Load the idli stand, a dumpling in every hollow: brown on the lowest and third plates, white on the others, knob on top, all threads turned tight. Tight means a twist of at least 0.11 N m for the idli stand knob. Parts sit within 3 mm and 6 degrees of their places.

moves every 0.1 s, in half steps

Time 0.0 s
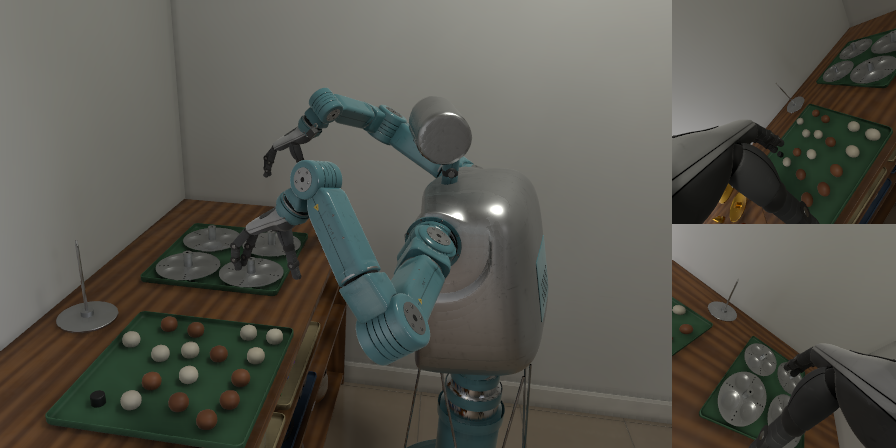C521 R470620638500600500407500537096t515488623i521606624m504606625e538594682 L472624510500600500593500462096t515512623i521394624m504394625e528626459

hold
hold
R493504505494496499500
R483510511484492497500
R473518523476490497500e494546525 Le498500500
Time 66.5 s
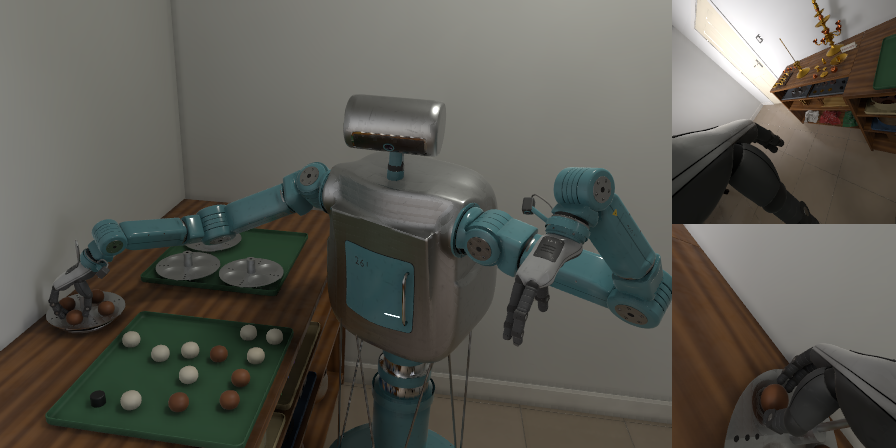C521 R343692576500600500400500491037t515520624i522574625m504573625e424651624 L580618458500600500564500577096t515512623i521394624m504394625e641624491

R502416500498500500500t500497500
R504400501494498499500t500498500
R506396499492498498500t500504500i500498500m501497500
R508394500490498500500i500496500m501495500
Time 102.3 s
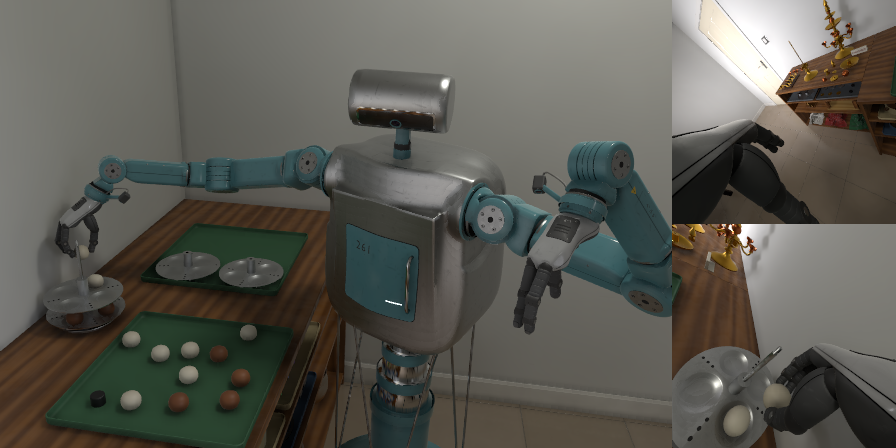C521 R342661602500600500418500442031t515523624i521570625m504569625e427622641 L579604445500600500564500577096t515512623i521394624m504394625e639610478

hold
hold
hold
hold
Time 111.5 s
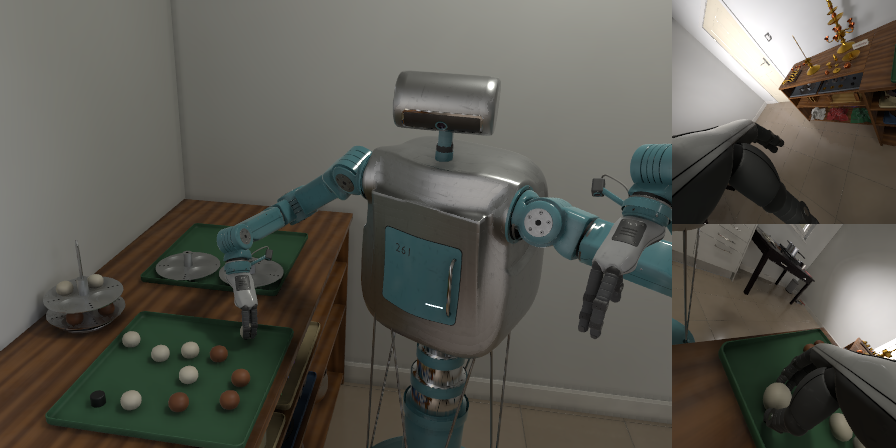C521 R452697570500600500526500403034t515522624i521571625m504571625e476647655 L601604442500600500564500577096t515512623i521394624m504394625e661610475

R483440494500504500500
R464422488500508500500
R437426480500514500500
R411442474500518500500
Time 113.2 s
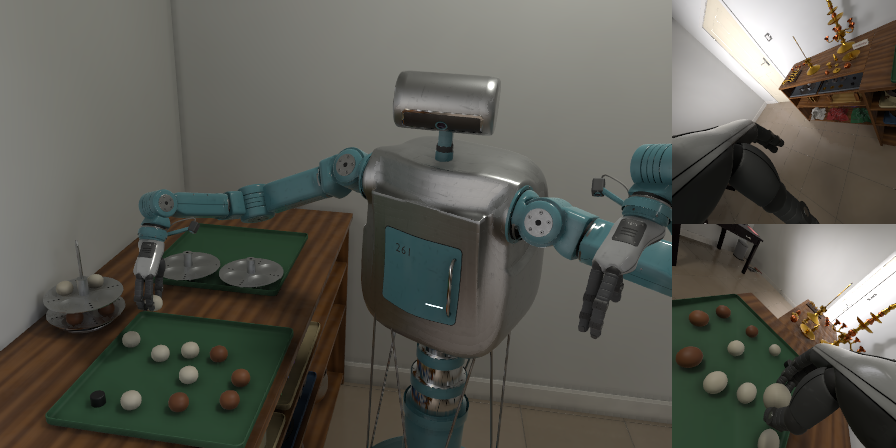C521 R400670555500600500487500401032t516523624i521570625m504570626e450637627 L601604442500600500564500577096t515512623i521394624m504394625e661610475

B503496495
B510486482
B518473466
B523463455
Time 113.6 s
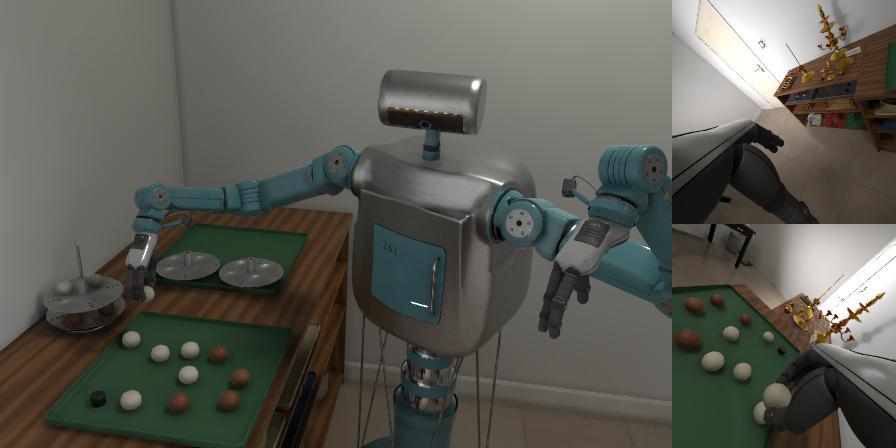C521 R390670568500600500480500402031t516523624i520570625m504570626e446637635 L582604441500600500569500572096t515512623i521394624m504394625e649610471

B525461452
B521468460
B513481476
hold
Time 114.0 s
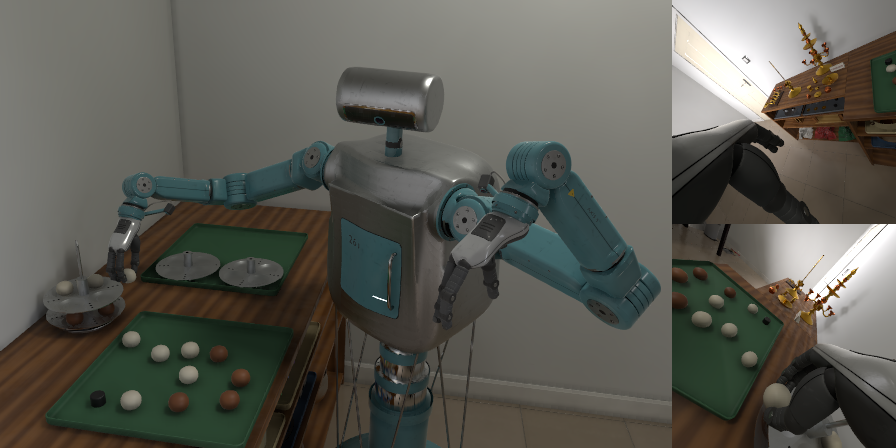C521 R375671589501600499471500404031t515523624i520570625m504569626e437637652 L553604444501600500576500565096t515512623i521394624m504394625e619610466

hold
hold
hold
hold
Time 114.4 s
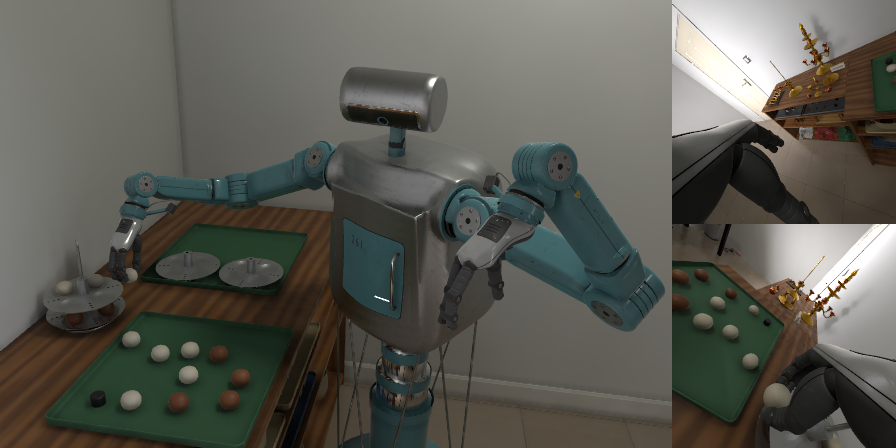C521 R376670588500600500471500404031t516523624i520570625m504569626e437637651 L554604443500600500576500565096t515512623i521394624m504394625e620610466

hold
hold
R484498499
R466500497500502500500
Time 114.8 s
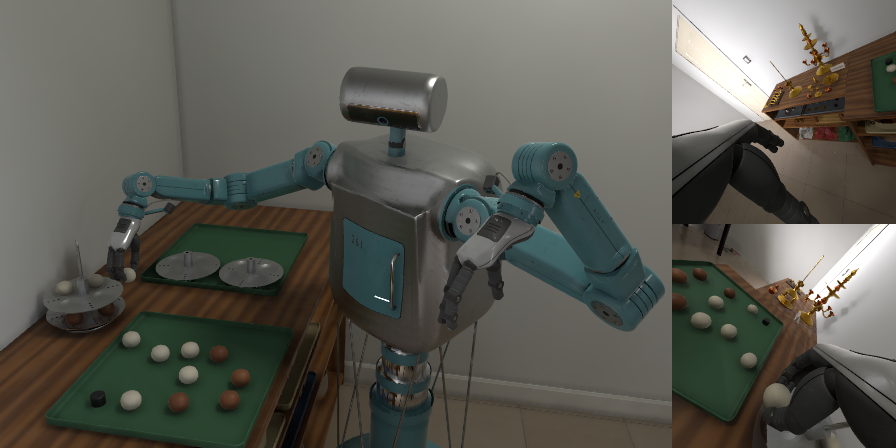C521 R374670588500600500471500404031t516523624i520570625m504569626e436637650 L554604443500600500576500565096t515512623i521394624m504394625e620610466

R440504495500506500500t499505499i501497500m500498499
R424508494500508500500
R431510495
R454512496502504500500
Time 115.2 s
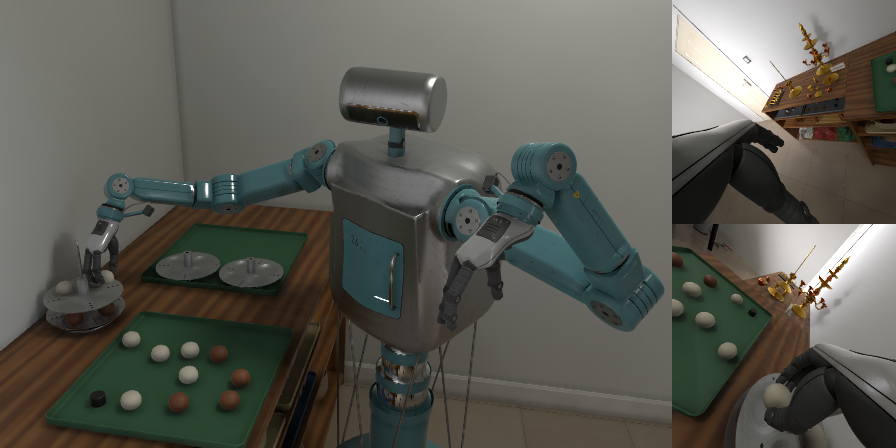C521 R360672587501600499467500406031t515523624i522570625m504569625e430634638 L554604443500600500576500565096t515512623i521394624m504394625e619610466

R478508499502502502500
hold
hold
hold
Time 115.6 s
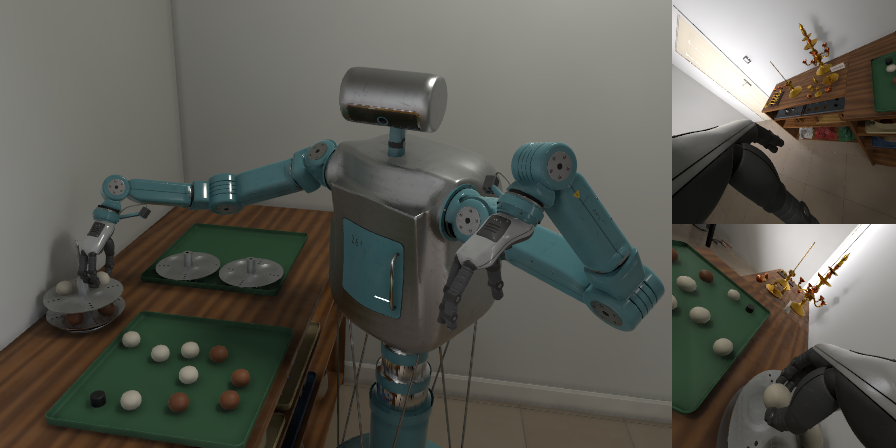C521 R358672587500600500466500406031t514524624i522570625m504569625e429633635 L554604443500600500576500565096t515512623i521394624m504394625e619610466

R500508500
R498518500
R498534500
R498544502
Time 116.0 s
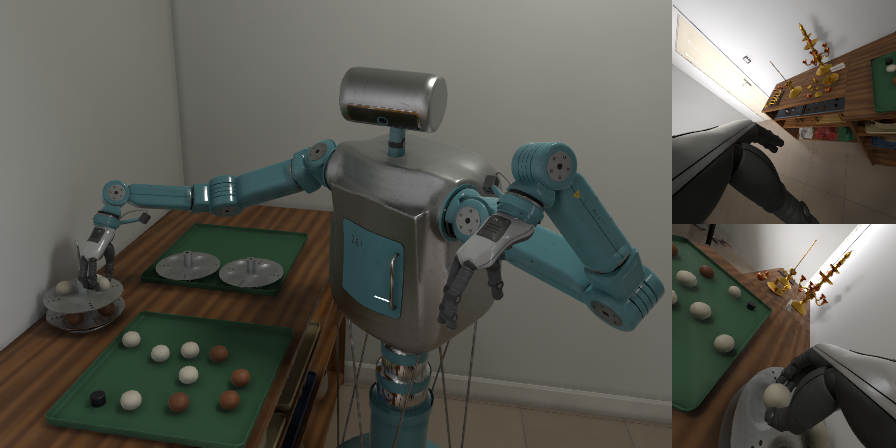C521 R358677587500600500466500406031t514524624i522570625m504569625e430634634 L554604443500600500576500565096t515512623i521394624m504394625e619610466

R500538502
R500526500t501503500i499498500m500499500
R500512498t500501500i500499500
R500506500t500499500i500501500m500501500
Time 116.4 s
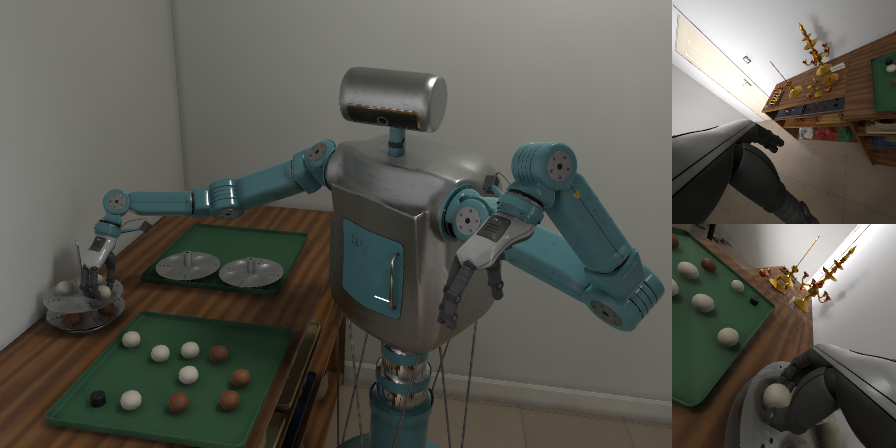C521 R358682587500600500466500406032t515523624i521570626m504570625e430636633 L554604443500600500576500565096t515512623i521394624m504394625e619610466

Rt500499500m500501500
R500498500t500498500i500502500m500502500
R500484500t500498500i500503500m500503500
R503468497500502500500t500495500i500506500m500506500
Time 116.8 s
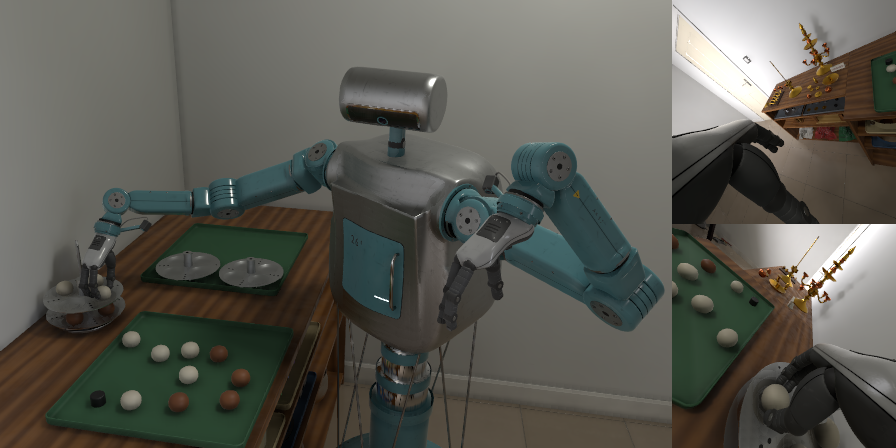C521 R358680587500600500466500406037t514521624i521573626m504572625e430636633 L554604443500600500576500565096t515512623i521394624m504394625e619610466

R514452474500508500500
R528448449500514500500m500504500
R543468423500520500500t501498500
R553494409500524500500
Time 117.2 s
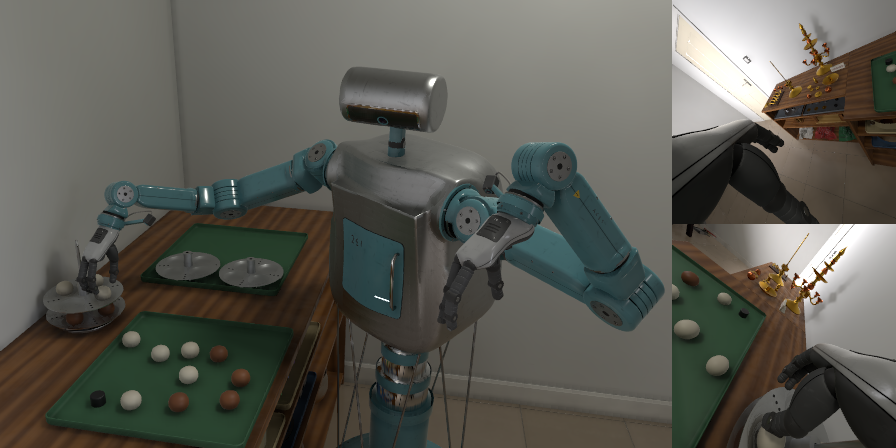C521 R363672577499600500458500409045t514517624i522577626m504577625e431637636 L554604443500600500576500565096t515512623i521394624m504394625e619610466

R556514402500526498500
R557520400498528500500
R557520400498528500500
R557520400498528500500
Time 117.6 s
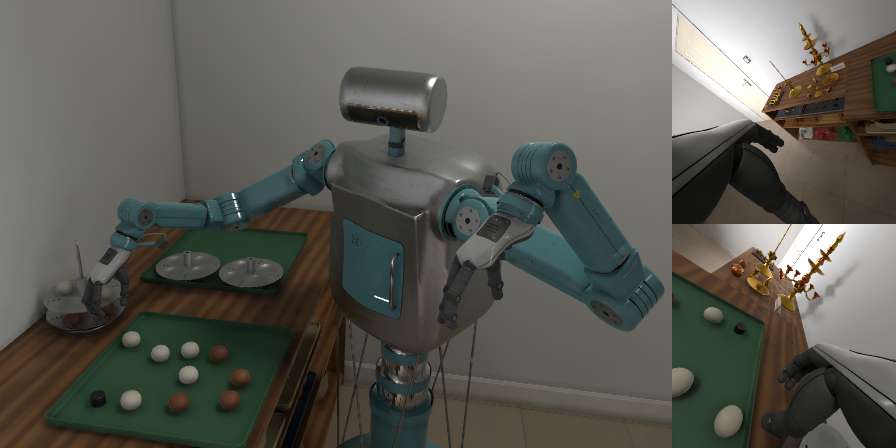C521 R376676554500600500439500421046t515516624i522577626m504577625e434644629 L554604443500600500576500565096t515512623i521394624m504394625e619610466

R554520401500528500500
R554522401500528500500
R554520401500528500500
R557520400500528500500
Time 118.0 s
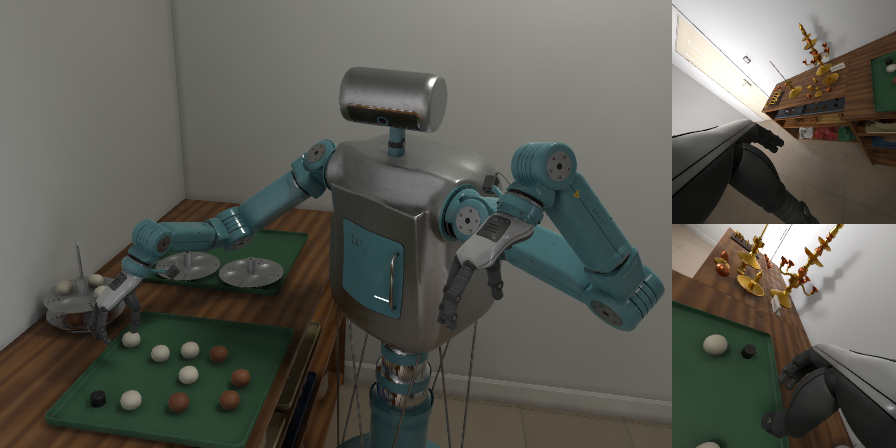C521 R388681533500600501424500435046t515516624i521577626m504577625e437650614 L554604443500600500576500565096t515512623i521394624m504394625e619610466

R556520402500526500500
R556520402500526500500
R553520405500526500500
R550518411500524502500
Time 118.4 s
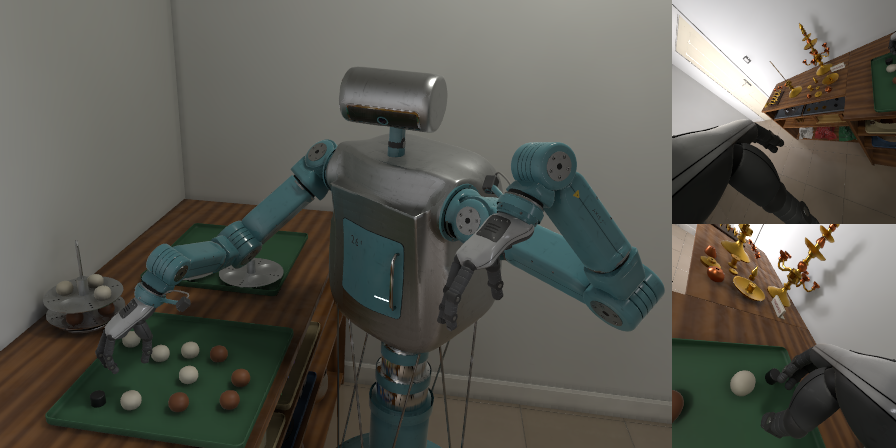C521 R398684515500600501414501448046t515516624i522577626m504577625e443652595 L554604443500600500576500565096t515512623i521394624m504394625e619610466

R537514432500518502500
R524508458498512500500
R512506482498506500500
hold
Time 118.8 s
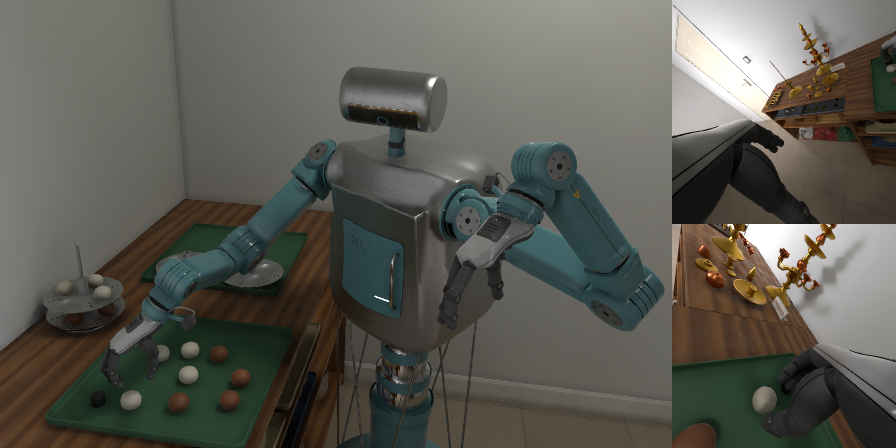C521 R404686505500600500410500457046t515516624i521577626m504577625e448651585 L554604443500600500576500565096t515512623i521394624m504394625e619610466

R500500500
hold
hold
R494510499
R489520495
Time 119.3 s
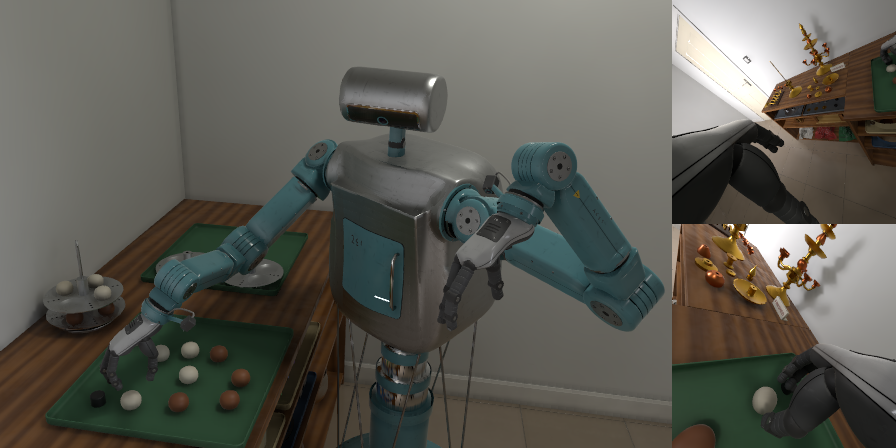C521 R403688505500600500410500457046t515516624i522577626m504577625e448651584 L554604443500600500576500565096t515512623i521394624m504394625e619610466

R487538493
R489550494t500503500i500497500m500497500
R493546496t500506500i500495500m500495500
R496530499500500500500i500494500m500495500
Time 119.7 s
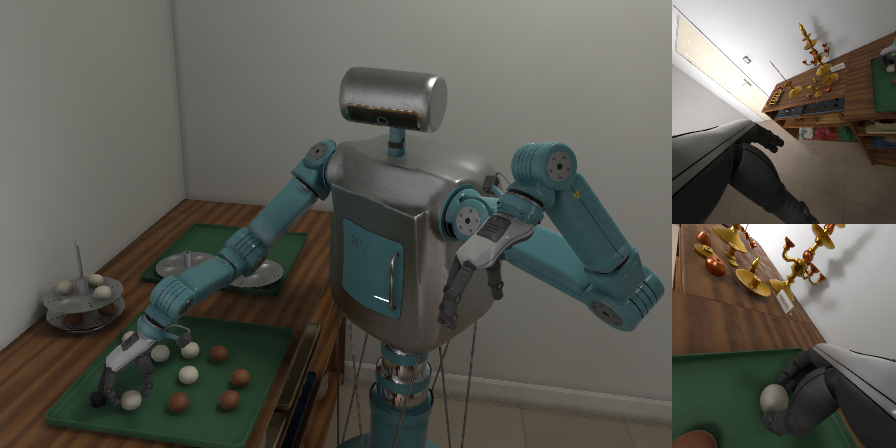C521 R401696504500600500410500457039t515520624i521574626m504574625e450651583 L554604443500600500576500565096t515512623i521394624m504394625e619610466

R500516500t500505500i500494500m500495500
Rt500499500i500499500m500495500
Rt500501500i499498500m500499500
Rt500506499i499496499m500499499
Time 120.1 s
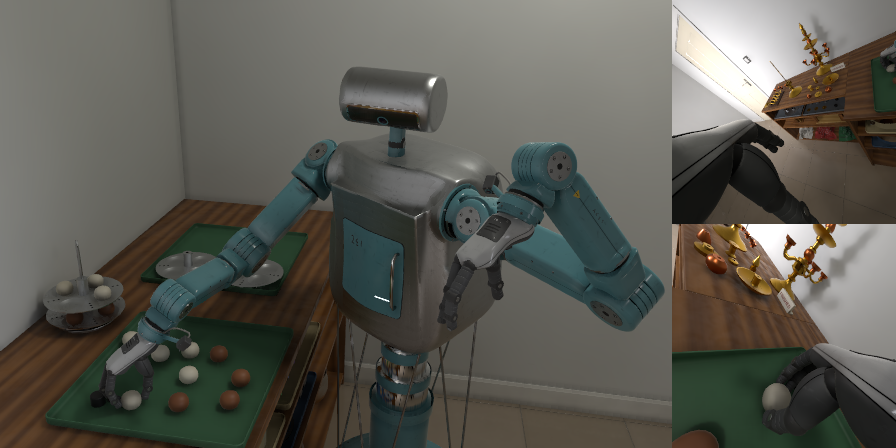C521 R401698504500600500410500457036t515520625i521572626m504571626e450651583 L554604443500600500576500565096t515512623i521394624m504394625e619610466

Rm500500499
R500498500t500507499i500496499m500498499
R500484500e491492502
R497466503
R486440515500502500500
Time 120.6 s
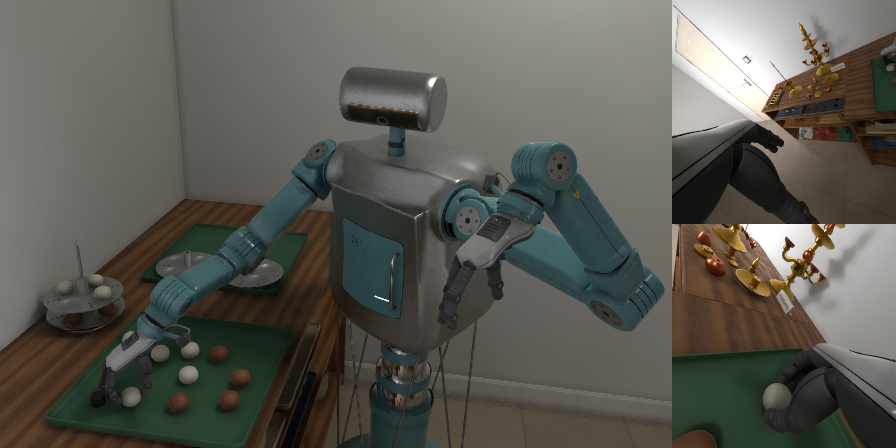C521 R401694504500600500410500457034t515522624i521571625m504571625e449650583 L554604443500600500576500565096t515512623i521394624m504394625e619610466

R472426533500506500500
R453434557500510500500
R438454577500514500500
R430472587500516500500
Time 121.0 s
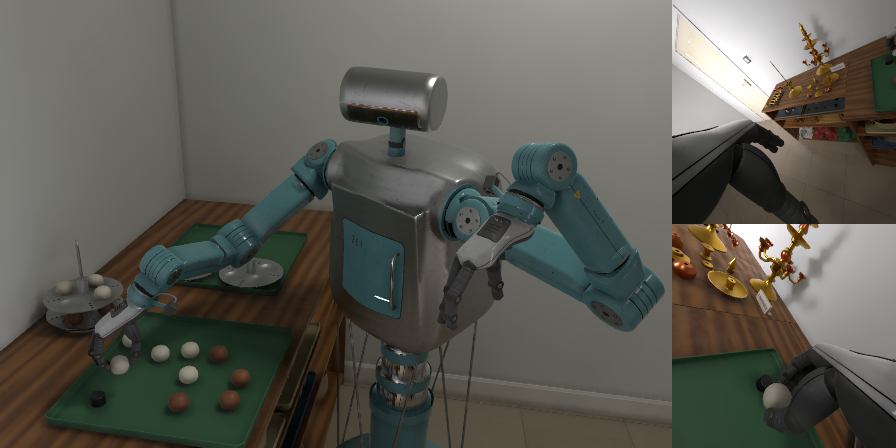C521 R392682515500600500407500463033t515523624i521571625m504571625e443649590 L554604443500600500576500565096t515512623i521394624m504394625e619610466

R425482588502516500500
R425486588502516500500
R427488589500516500500e472486553
R427488590500516500500
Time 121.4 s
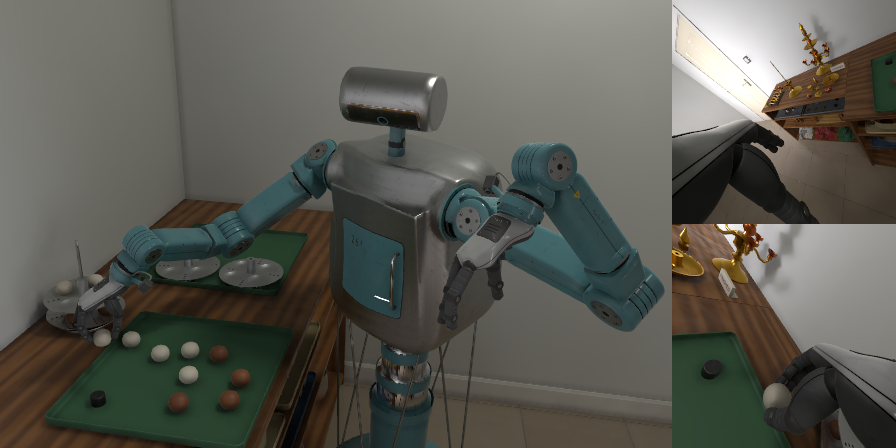C521 R379678531500600500404500473032t515523624i521570625m504571625e437647601 L554604443500600500576500565096t515512623i521394624m504394625e619610466

R425486590500516500500
R425488590500516500500
R427488590500514500500
R427488590500514500500
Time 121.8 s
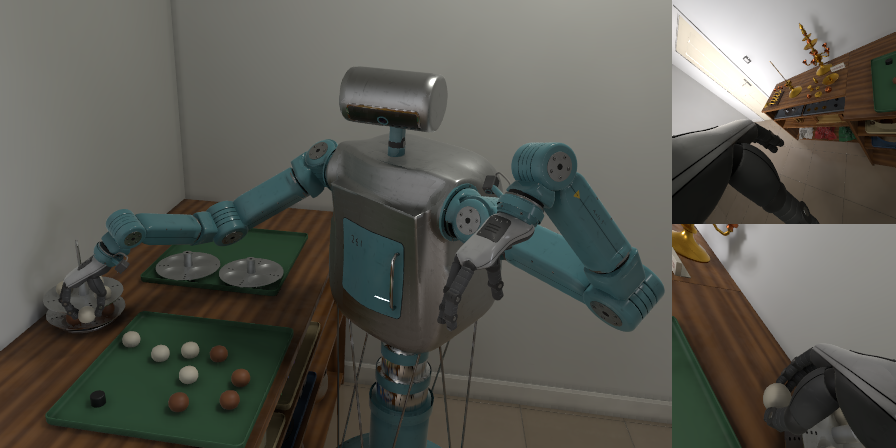C521 R361676553500600500401500485032t515523624i521570625m504571625e433643610 L554604443500600500576500565096t515512623i521394624m504394625e619610466

R427486589500516500500
R428486587502516500500
R433490580502514500500
R450492561500512502500
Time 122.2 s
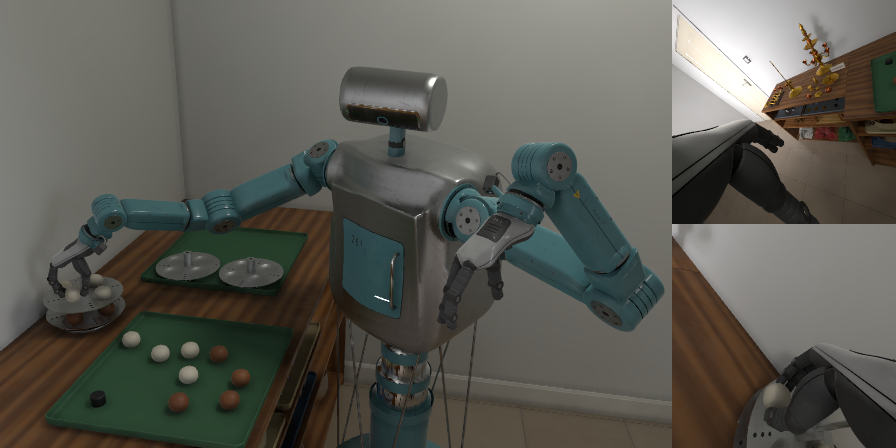C521 R346673571501600500400501496032t515523624i521570625m504571625e429637613 L554604443500600500576500565096t515512623i521394624m504394625e619610466

R469494538500508502500
R486496519
R494498507
hold
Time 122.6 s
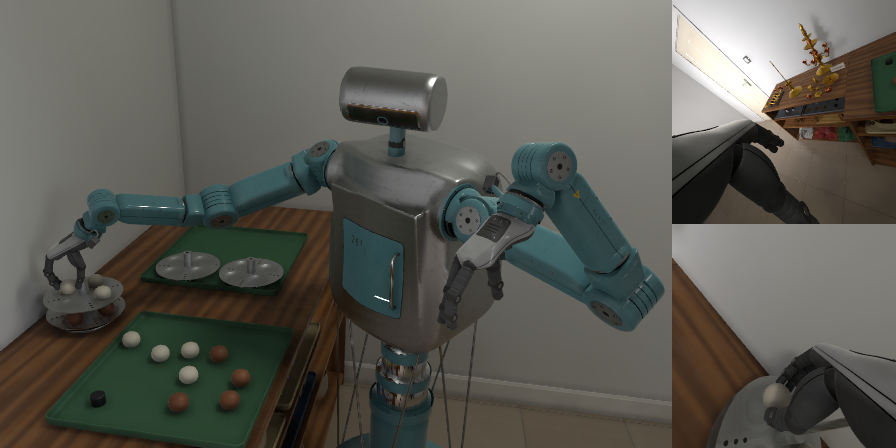C521 R342672576500600500400500500032t515523624i521570625m504571625e428635614 L554604443500600500576500565096t515512623i521394624m504394625e619610466

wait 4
R502500498
hold
hold
hold
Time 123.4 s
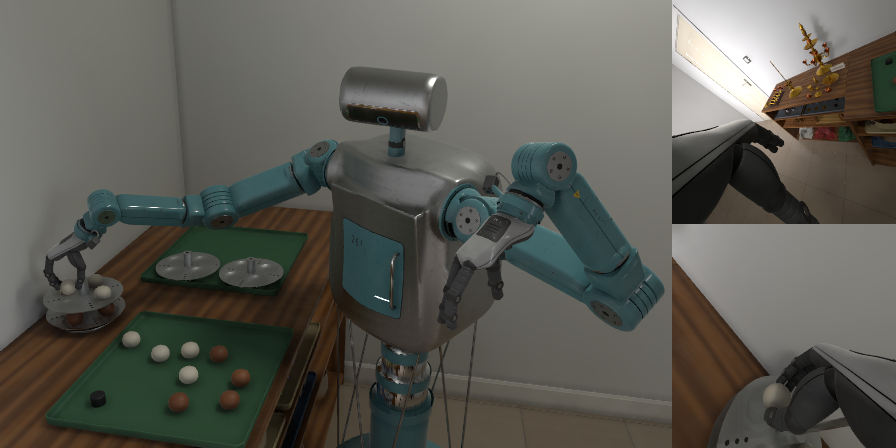C521 R342672576500600500400500500032t515523624i521570625m504571625e428635614 L554604443500600500576500565096t515512623i521394624m504394625e619610466

R500508500
R500518500
R498534500
R498544502
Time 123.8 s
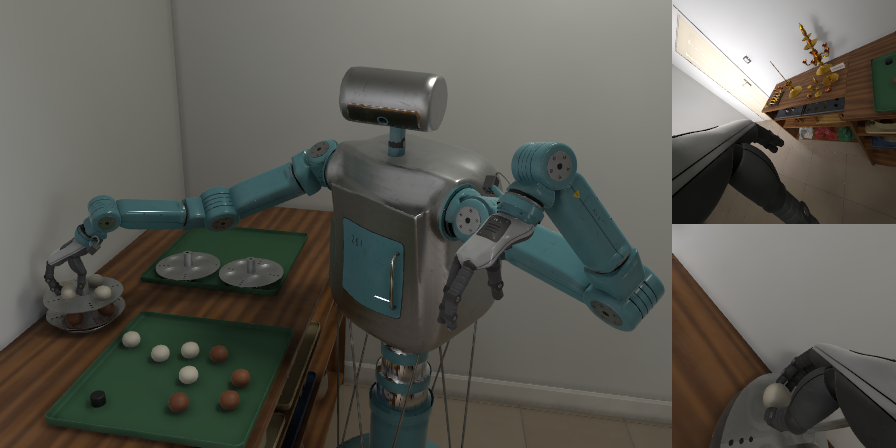C521 R342676576500600500400500500032t515523624i521570625m504571625e429636614 L554604443500600500576500565096t515512623i521394624m504394625e619610466

R500540502
R500528500t500503499m500499500
R500512498t500501500i500499500
R500504500500498500500t500499500i500501500m500501500
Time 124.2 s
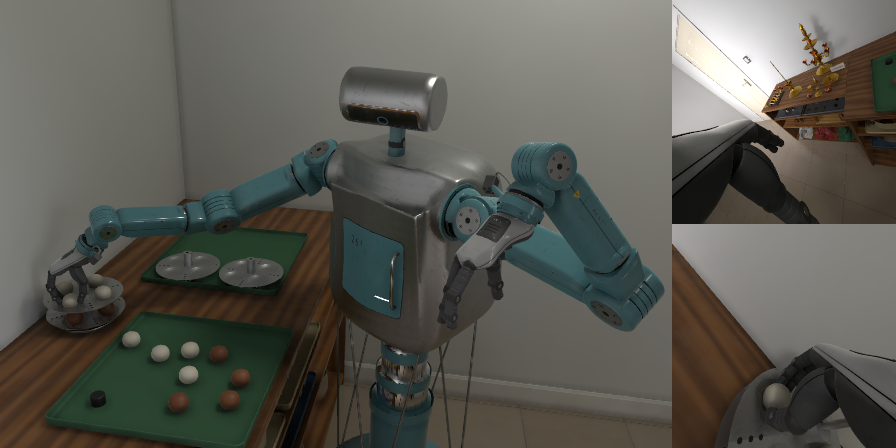C521 R342682576500600500400500500033t515523624i521570625m504571625e430638613 L554604443500600500576500565096t515512623i521394624m504394625e619610466

Rt500499500i500502500m500502500
R500498502500500500500t500498500i500502500m500503500
R500486500t500497500i500503500m500503500
R504468499498500500500t500495500i500505500m500504500
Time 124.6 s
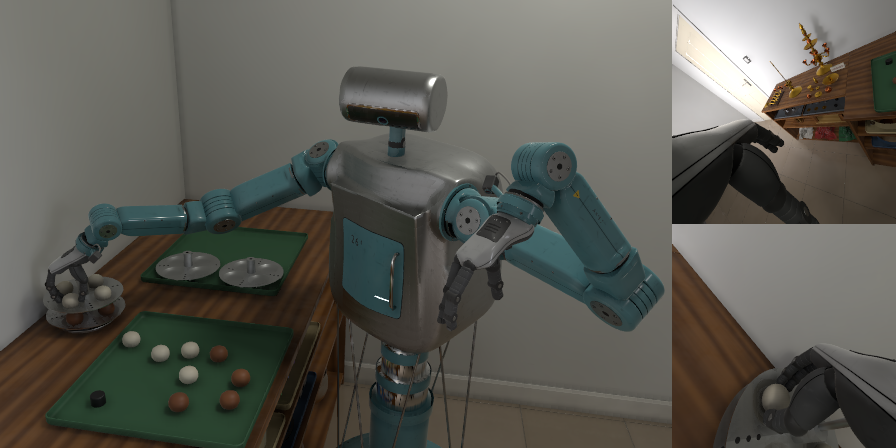C521 R342680576500600500400500499038t515520624i521573625m504574625e430637613 L554604443500600500576500565096t515512623i521394624m504394625e619610466

R523444499492494500500
R549436502486488499500m500503500e507518569
R572452506478482497500
R591474506472476496500t500504500i500497500m500497500
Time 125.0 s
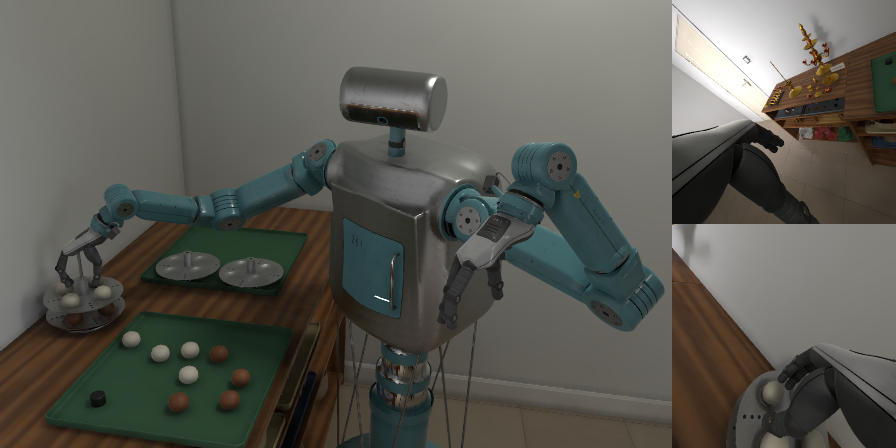C521 R353670576501599488401500489045t515517624i521577625m504577625e431641625 L554604443500600500576500565096t515512623i521394624m504394625e619610466

R597492507471474494500t500503500i500499500m500499500
R596502511471472492500t501506500i500497500m500499500
R593512516471472492500t500502500i500497500m500497500
R589520524472472490500t500503500m500499500
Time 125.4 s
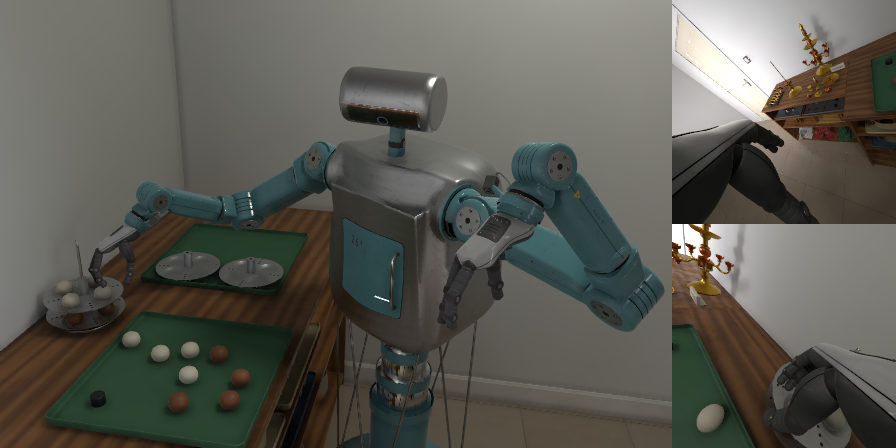C521 R371670577508596471404499473038t515522624i521574625m504575625e441648645 L554604443500600500576500565096t515512623i521394624m504394625e619610466

R581530534472474488500t500500501m500499500
R571536540474476488500t500501500i500499500
R552534536479482491500t500499500m500498500
R531526527487488493500
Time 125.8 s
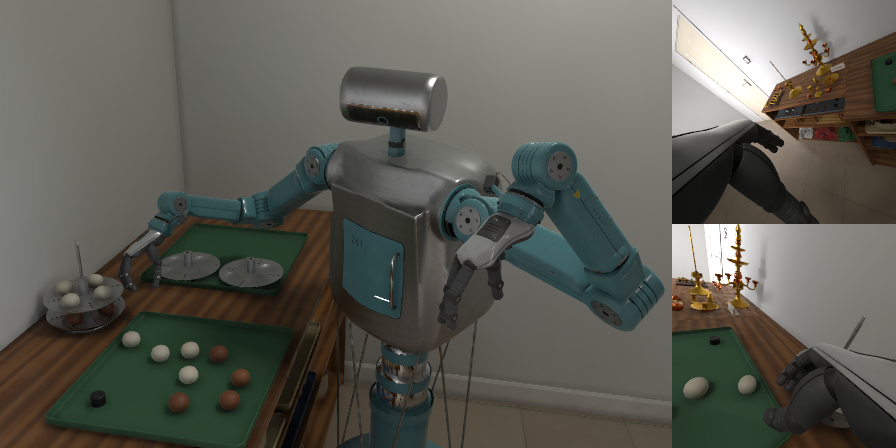C521 R387676584520588456410499456035t515522624i521572625m504573625e454653658 L554604444500600500576500565096t515512623i521394624m504394625e619610466

R513514515
hold
hold
hold
B497500496
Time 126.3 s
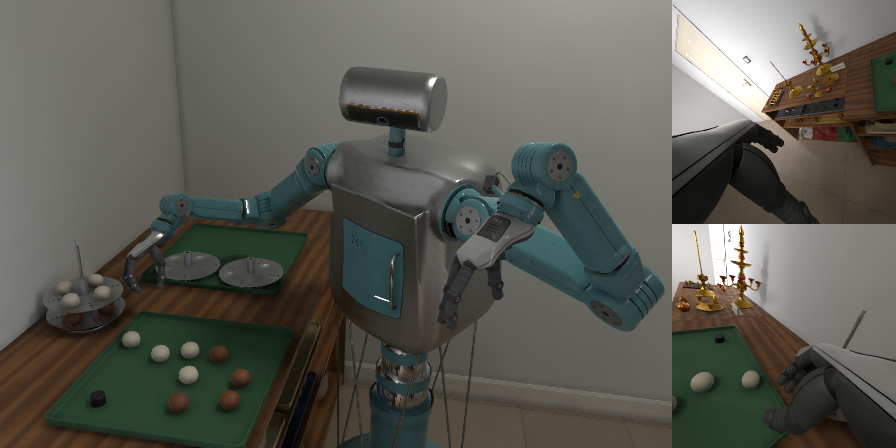C521 R388678586522587456411500455035t515521624i521572625m504572625e456654659 L554604443500600500576500565096t515512623i521394624m504394625e619610466

B489499484
B478498467
B468497452
B460497441
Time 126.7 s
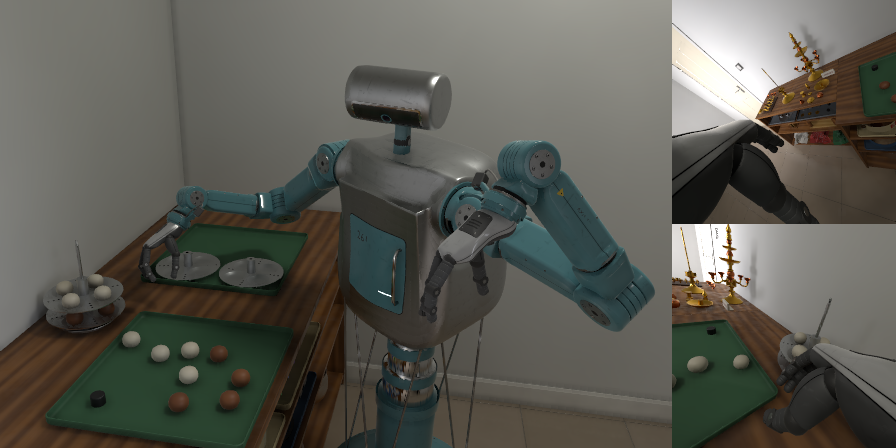C521 R393678601519587455408500461035t515521624i521572625m504572625e469653673 L549604448500600500580500559096t515512623i521394624m504394625e615610466

B457497435
B457497434
B460497439
B466498449
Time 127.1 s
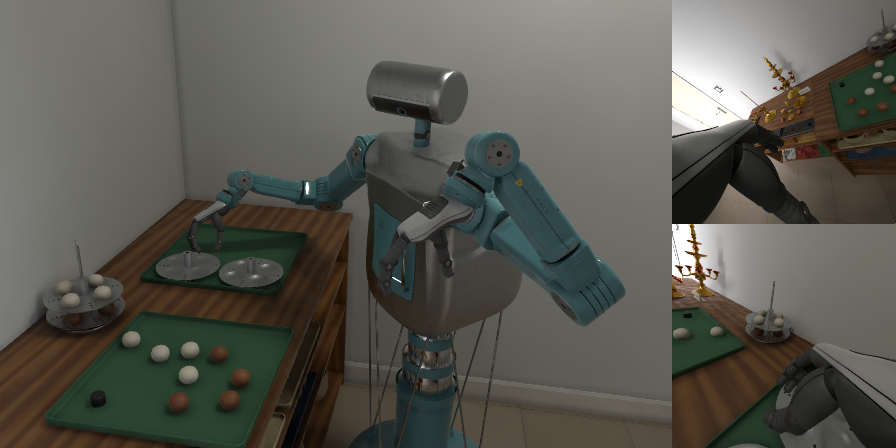C521 R415678649509587451402500482035t515521624i521572625m504572625e501654700 L535604466500600500591500541096t515512623i521394624m504394625e604610469

B476498463
R498500498500500500500 B488499480
R497502497
hold
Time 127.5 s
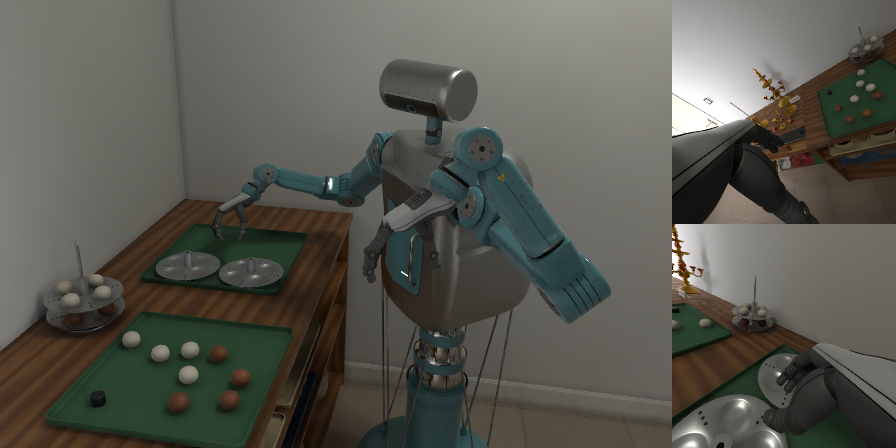C521 R425678664505587450401500489035t515521624i521572625m504572625e515654708 L531604472500600500594500534096t515512623i521394624m504394625e600610470

hold
hold
hold
hold
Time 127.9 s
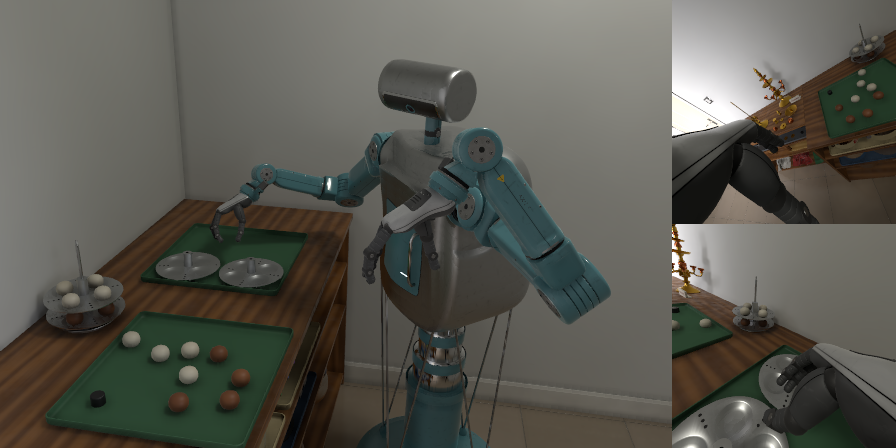C521 R425678663505587450401500489035t515521624i521572625m504572625e514654708 L531604472500600500594500534096t515512623i521394624m504394625e600610470

hold
hold
R508502500498498500500
R517504498494494499500
R532508495488490497500
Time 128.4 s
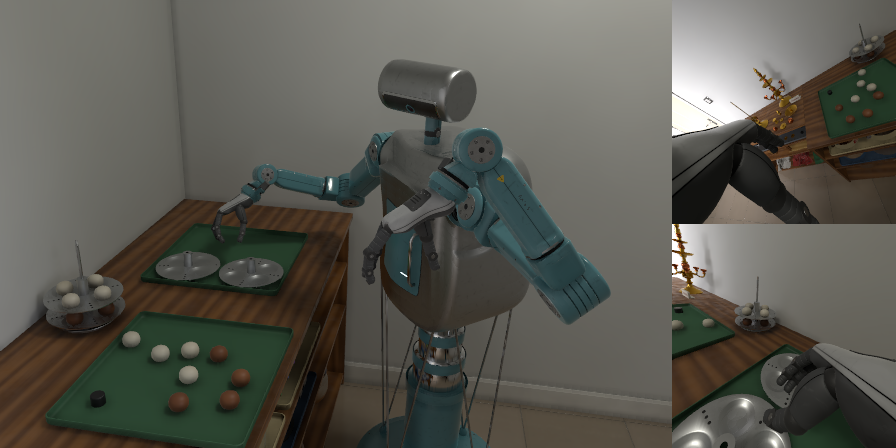C521 R426678663506586450401500488035t515521624i521572625m504572625e516654708 L531604472500600500594500534096t515512623i521394624m504394625e600610470

R544510495484486497500
R552510495482484496500
R551510493482484498500
R538508494486488497500
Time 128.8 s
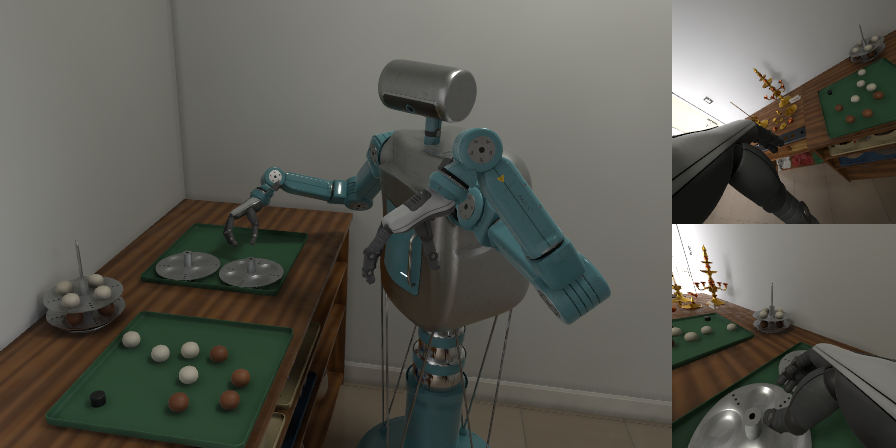C521 R437680661514579440403500477035t515521624i521572625m504572625e523657709 L531604472500600500594500534096t515512623i521394624m504394625e600610470

R525506497492492498500
hold
hold
R500500500500500498500
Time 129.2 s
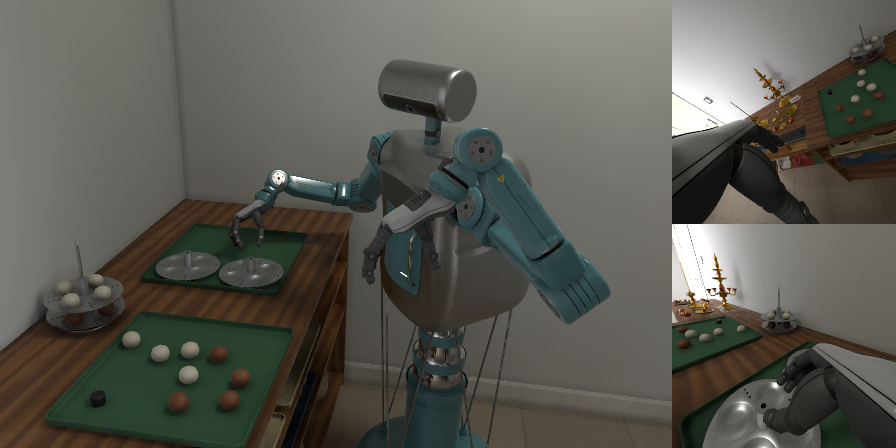C521 R440680661516577438404499474035t515521624i521572625m504572625e525658708 L531604472500600500594500534096t515512623i521394624m504394625e600610470

hold
hold
R501512494
R503526488
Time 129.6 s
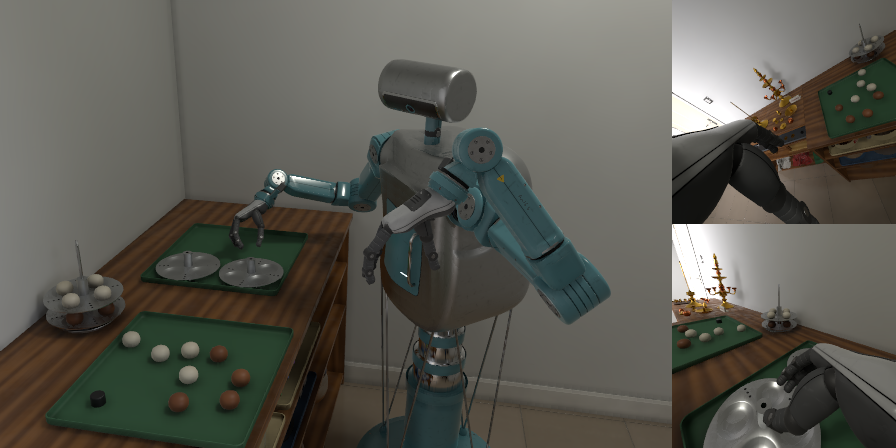C521 R440681661517577438404500474035t515521624i521572625m504572625e525658708 L531604472500600500594500534096t515512623i521394624m504394625e600610470

R507544479
R508554473t500503500i500497500m500498500
R508546475t500505500i500495500m500496500
R506530481t500505500i500495500m500496500
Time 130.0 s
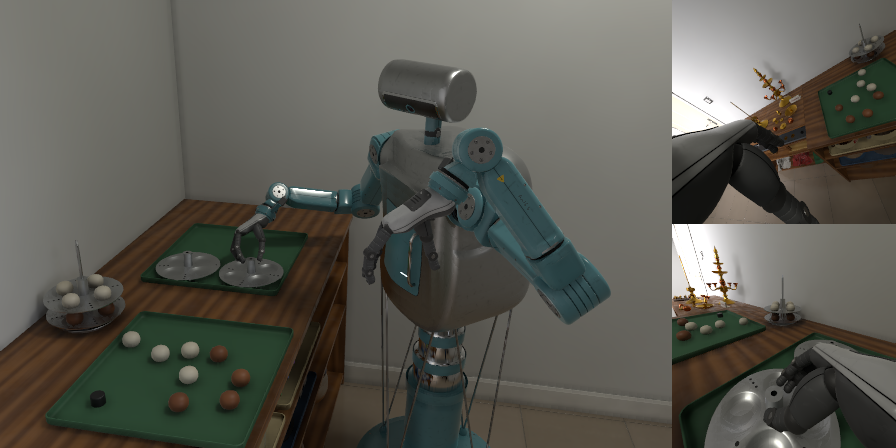C521 R442691655517577438404500474031t515523624i521570625m504570625e527662705 L531604472500600500594500534096t515512623i521394624m504394625e600610470

R502516490t500505500i500495500m500496500
Rt500504500i500495500m500496500
Rt500504500i500495500m500496500
Rt500504500i500499500m500496500
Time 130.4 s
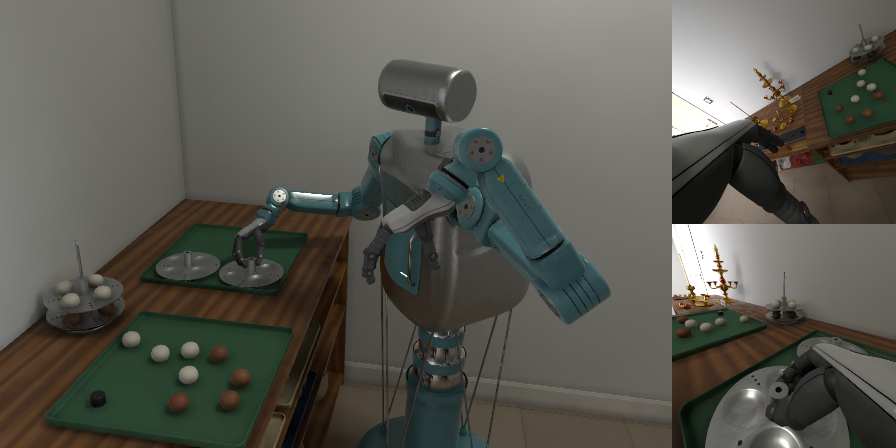C521 R442693654517577438404500474021t515528625i521565626m504565625e527662704 L531604472500600500594500534096t515512623i521394624m504394625e600610470

Rt500499500m500495500
Rt500504499i500496499m500499500
Rt501513496i499490497m500497498
Rt501518495i499488497m500497498
Ri499490497m500496498
R500496500i500490497m500495498
R500484500t502516495i500489496
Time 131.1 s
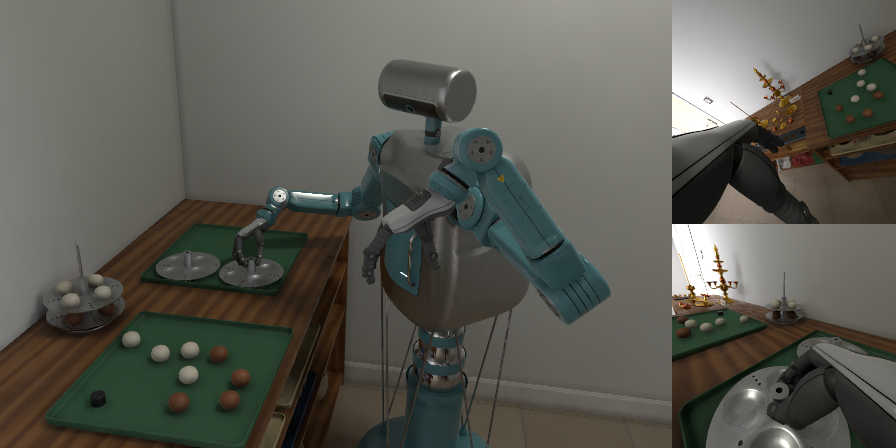C521 R442693654517577438404500474018t515530624i521563625m504564625e527662704 L531604472500600500594500534096t515512623i521394624m504394625e600610470

R500466500
R497436497500502500500t502517495
R491410494500506500500t502518494i499489497m500494498
R477398485500516500500t503520493i499488496m500493497
